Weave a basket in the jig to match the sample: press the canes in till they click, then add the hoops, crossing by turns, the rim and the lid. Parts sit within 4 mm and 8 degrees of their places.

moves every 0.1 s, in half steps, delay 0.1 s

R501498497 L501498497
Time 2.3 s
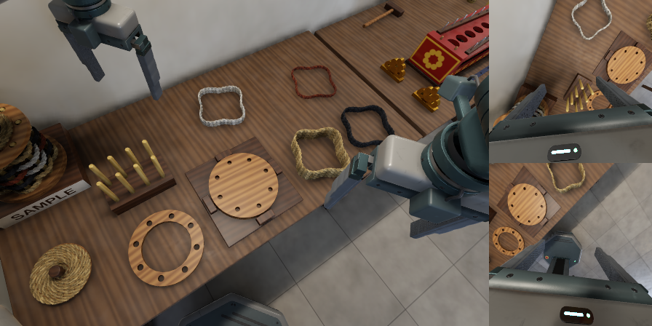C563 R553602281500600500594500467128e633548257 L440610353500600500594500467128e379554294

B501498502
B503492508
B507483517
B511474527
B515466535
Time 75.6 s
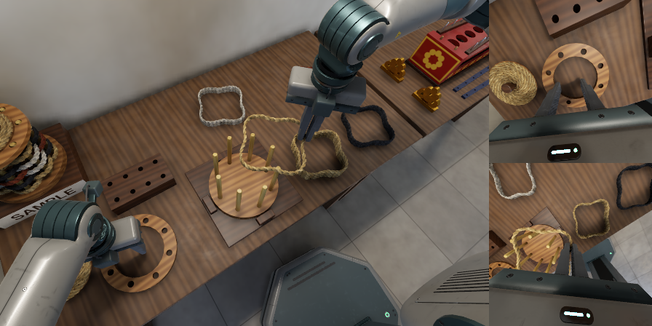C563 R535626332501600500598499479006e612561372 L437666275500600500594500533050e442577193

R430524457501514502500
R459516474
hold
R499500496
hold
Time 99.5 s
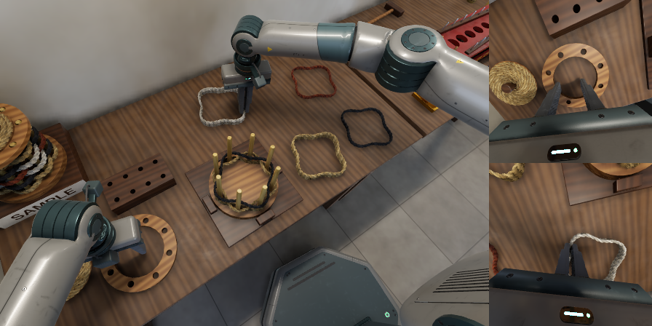C563 R504670386500600499402500479006e583588355 L437666275500600500594500533050e442577193

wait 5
R506496498
hold
hold
hold
R503498497
R503496497
R503486497
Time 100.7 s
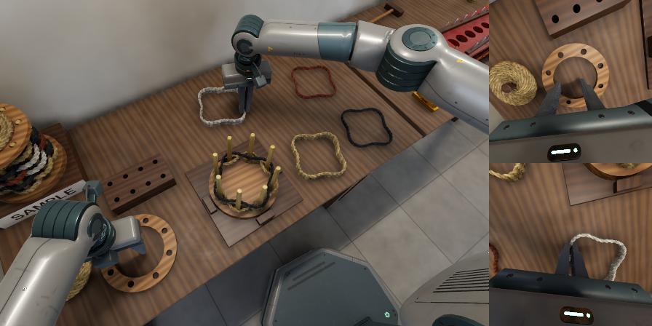C563 R505669386500600499402500479006e583587356 L437666275500600500594500533050e442577193

R505470496
R509440484501496502500
R512414468501494502500
R517390452500490500500
R520382442499488498500
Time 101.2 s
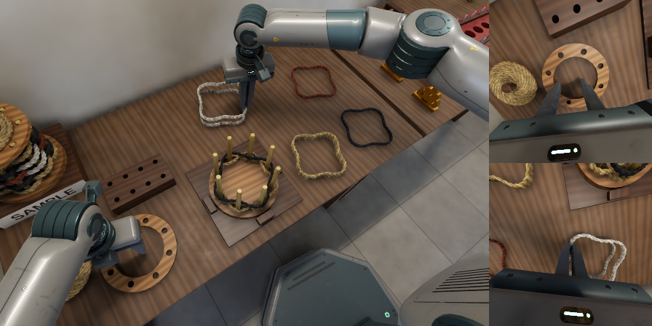C563 R506659383499600501403500477006e587582359 L437666275500600500594500533050e442577193

R523382433499486498500
R525386426497486499500
R529392418498484501500
R530402409498482501500
R534416397498480501500
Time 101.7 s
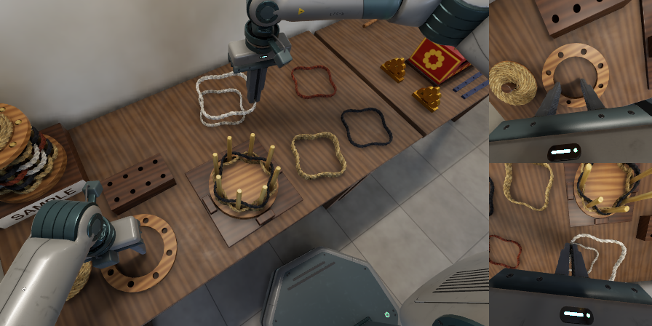C563 R510635369499600501406500467006e595565364 L437666275500600500594500533050e442577193

R536432386497478499500
R538456377497476499500
R538478372499474498500
R539502370499474498500
R539518374497476499500
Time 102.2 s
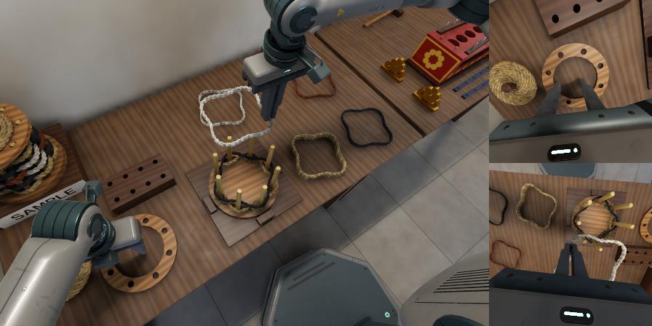C563 R517624344499600501413500451006e600555365 L437666275500600500594500533050e442577193

R534528391497478499500
R529530412497482499500
R519522445
hold
hold
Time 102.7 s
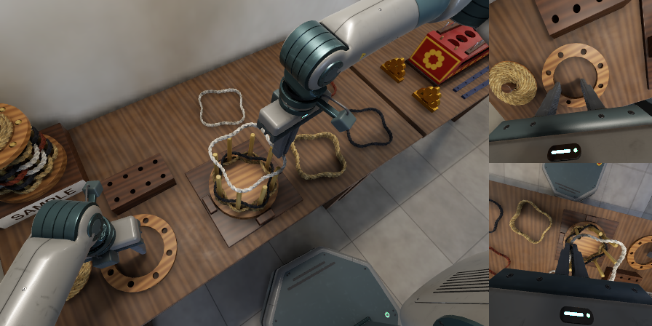C563 R523630325500600501420500440006e599555364 L437666275500600500594500533050e442577193

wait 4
R502498499
hold
hold
R501508497
R501518496501502502500
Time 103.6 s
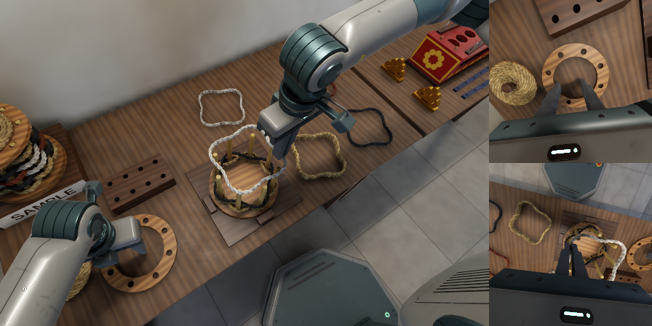C563 R523630325500600500420500440006e598556364 L437666275500600500594500533050e442577193

R501530496
R501538497
R504554499
R504570499
R504586499
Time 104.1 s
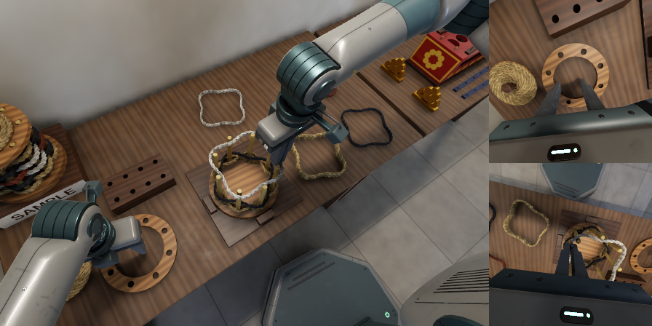C563 R523638324500600500420500441006e598560364 L437666275500600500594500533050e442577193

R502590499e487552500
R502580499
R504562499
R504536499
hold
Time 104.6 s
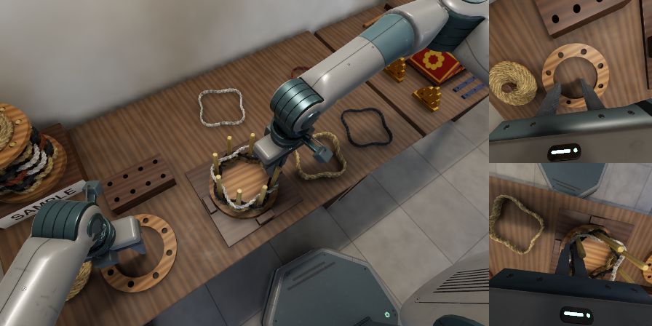C563 R523655324500600500420500440006e596570365 L437666275500600500594500533050e442577193

hold
hold
R502500499500500500516
hold
hold
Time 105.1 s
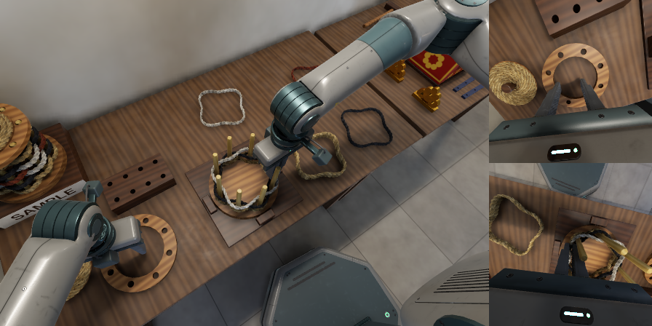C563 R523656324500600500420500441021e596571365 L437666275500600500594500533050e442577193

hold
R502490499
R502450499
R502404499
R504368499
R508364504
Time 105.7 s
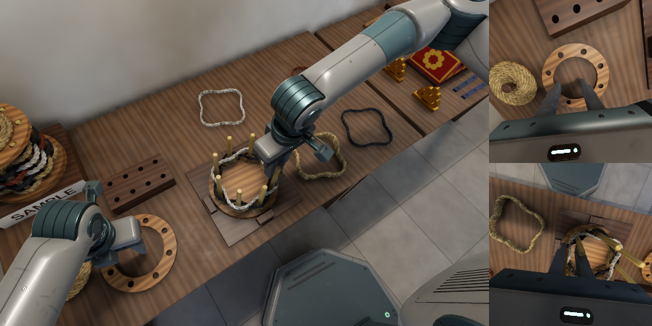C563 R523650324499600500420500441022e597567365 L437666275500600500594500533050e442577193

R528396533499504498500
R549440568499510498500
R567484595499514498500
R575508605500514500500
R575522607500514500500
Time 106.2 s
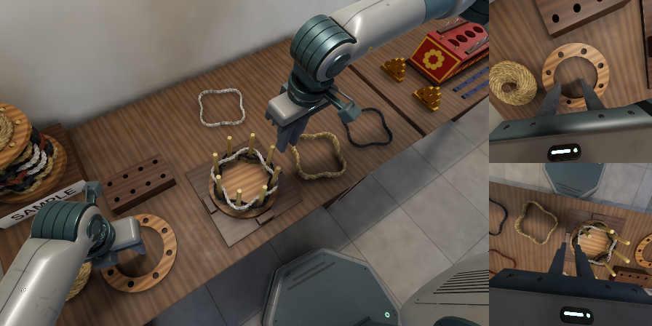C563 R529631333500600500417500444022e607556369 L437666275500600500594500533050e442577193

R574528603500514500500
R572534602500514500500
R572540602500514500500
R572542602500514500500
R572542602502514499500e579526519
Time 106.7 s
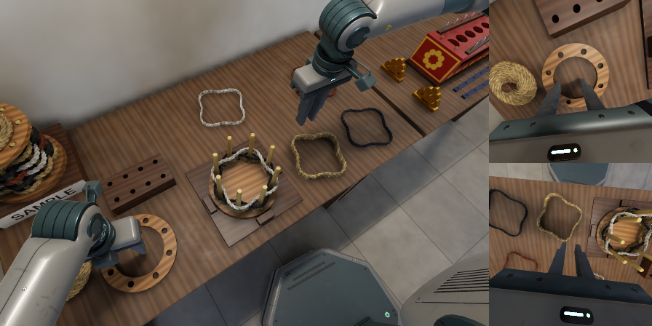C563 R544637356500600499412499453022e627562377 L437666275500600500594500533050e442577193

R572544602502512499500e573524515
R571544600502512499500
R571546600502512499500
R571546600500514500500
R571548600500514500500
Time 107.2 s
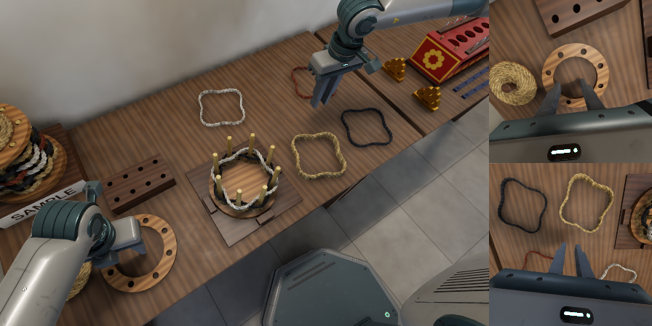C563 R559647378500600500408500462022e643567381 L437666275500600500594500533050e442577193

R571548600500514500500
R570548598502514499500
R568546599503514501500
R568546599503512501500
R568546599503512501500
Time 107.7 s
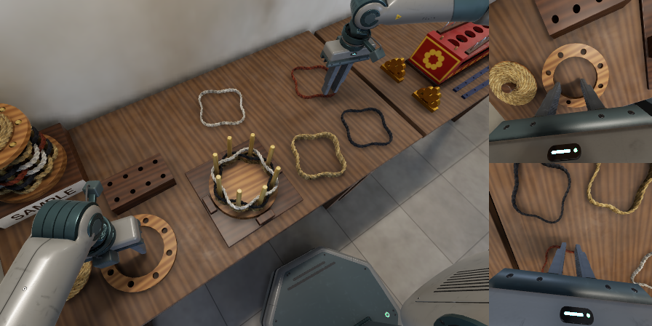C563 R573658400500600499404500472022e655575382 L437666275500600500594500533050e442577193

R562538586502510499500
R550530570502510499500
R530514543
hold
hold
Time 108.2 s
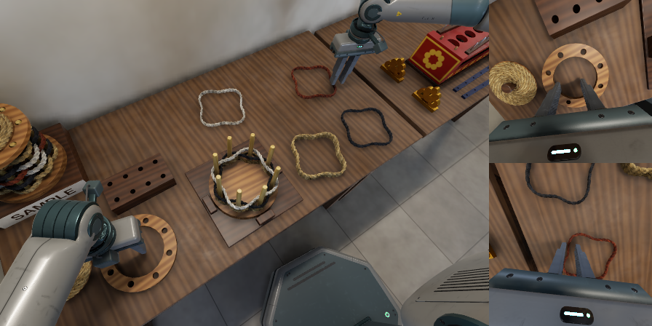C563 R585666417500600500402500479022e660580381 L437666275500600500594500533050e442577192

R504498499
hold
R504502499
R506516500e494502500
R509530501e494512500 Le498500507
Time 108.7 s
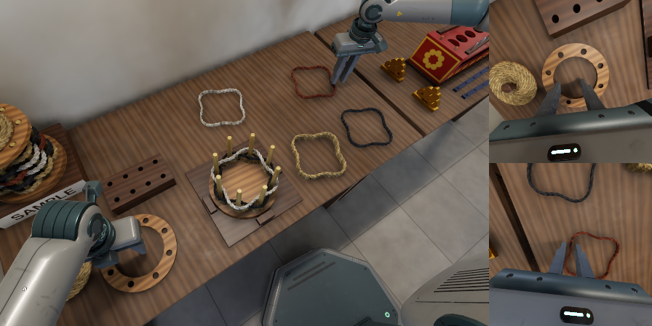C563 R585666418500600500402500479022e661580381 L437666275500600500594500533050e442577192

R509538501
R506536500
R502522499
hold
hold
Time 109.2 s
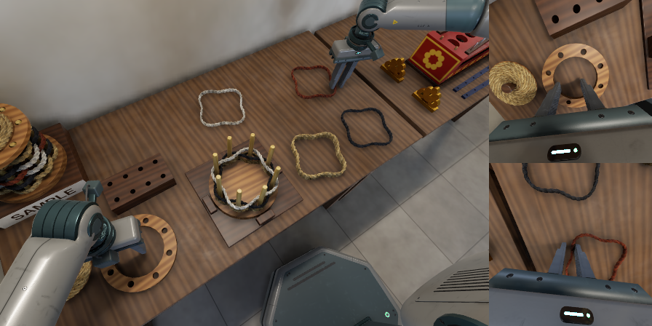C563 R586673418500600500402500479022e660583381 L437666275500600500594500533050e442577192

R504498499500500500478
hold
hold
R502498499
hold
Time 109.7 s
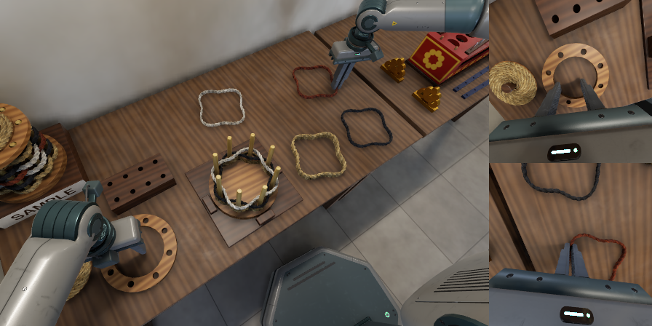C563 R586673418500600500402500479006e660583381 L437666275500600500594500533050e442577192

hold
R502486499
R501472496
R488446477500502500500
R475426454500504500500
R459414430500506500500
R448416412498508501500
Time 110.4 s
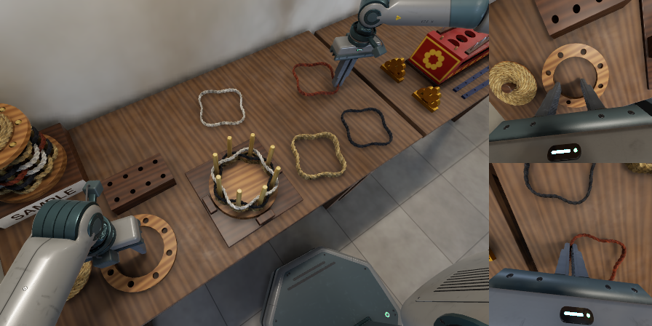C563 R584666415500600501402500480006e660579381 L437666275500600500594500533050e442577192

R441424402498508501500
R439430396498510501500
R438434395498510501500e457454498
R437436393498510501500e448456497
R437440391498510501500
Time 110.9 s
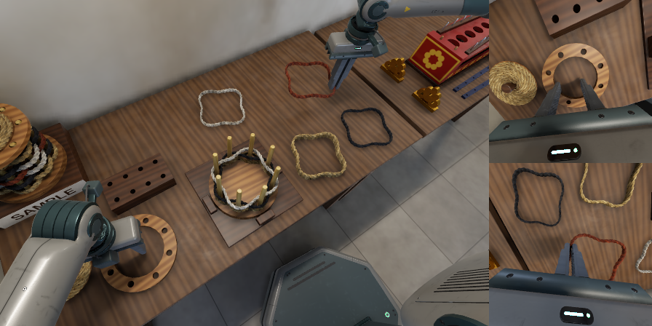C563 R572650395500600501401500487006e655570381 L437666275500600500594500533050e442577193

R434442390498510501500
R434446390500510500500
R433450388500510500500
R433454386500510500500
R433456386498510501500
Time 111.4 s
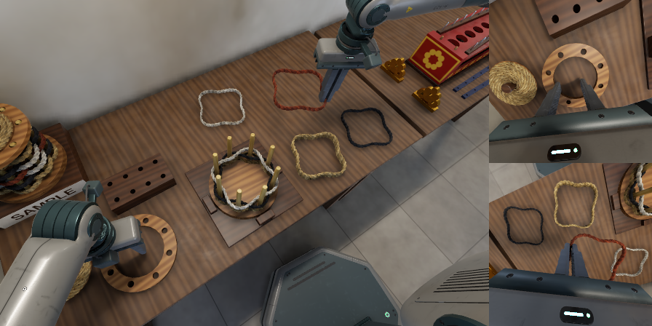C563 R557638372500600501400500494006e642561380 L437666275500600500594500533050e442577193

R432460384498510501500
R432462384498510501500e405466471
R430468383500510500500
R430472383500510500500
R430480383498510501500
